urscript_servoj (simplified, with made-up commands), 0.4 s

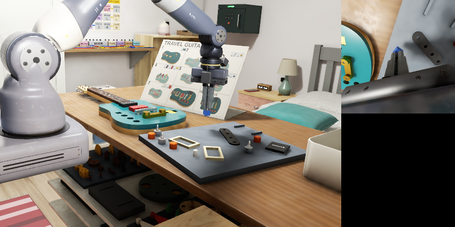R joints 5 51 69 -1 60 -34, 599 -63 100, 0 0 -100, 48 -87 0, 4. Torso joints 526. Base. Camera -177 -809 354, 62 74 -26, 78 -63 4
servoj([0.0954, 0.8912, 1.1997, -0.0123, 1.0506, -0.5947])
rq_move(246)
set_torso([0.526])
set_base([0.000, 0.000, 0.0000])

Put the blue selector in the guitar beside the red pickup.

servoj([-0.0509, 0.7360, 1.4336, -0.0135, 0.9703, -0.5780])
rq_move(255)
